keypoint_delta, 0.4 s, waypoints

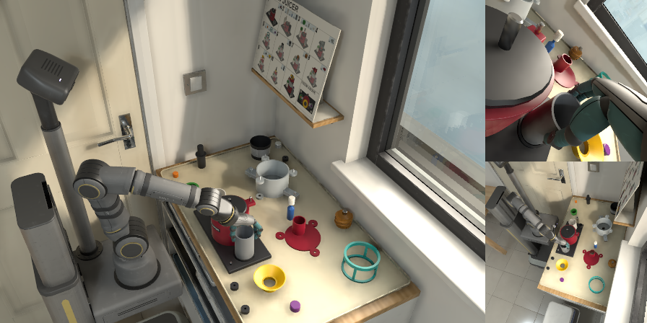R 2 1077 991, 0 100 1, 96 0 28, 53, tips 13 5 105, 18 71 105, 3 71 105. Base. Camera 1177, 0 62 78, 100 0 0

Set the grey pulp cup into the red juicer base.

R499502500497501499505501501t500498500i500503500m500503500 B500500500
